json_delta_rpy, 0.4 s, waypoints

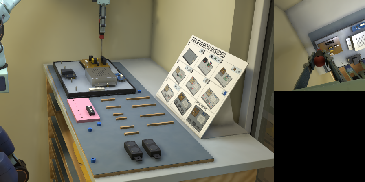R 576 343 211, 0 1 -100, -15 -99 -1, 30. Base. Camera 60 -1646 644, 32 88 -35, 95 -32 4

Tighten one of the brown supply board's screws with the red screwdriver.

{"arm": {"position": {"x": 0.0, "y": 0.8, "z": -3.0}, "rotation": {"roll": -0.3, "pitch": 0.1, "yaw": -54.4}, "grip": 0.12}, "base": {"forward": 0.0, "left": 0.1, "turn_left": 0.0}}
